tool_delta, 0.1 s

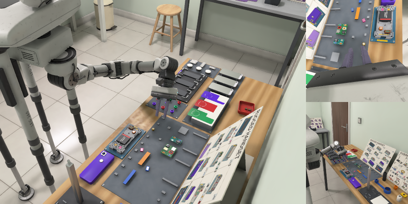R 60 800 847, -14 71 -69, -98 1 21, 24. Base. Camera 870, 2 65 76, 100 -3 0

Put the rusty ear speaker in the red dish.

R516549523485500514500 B500500500
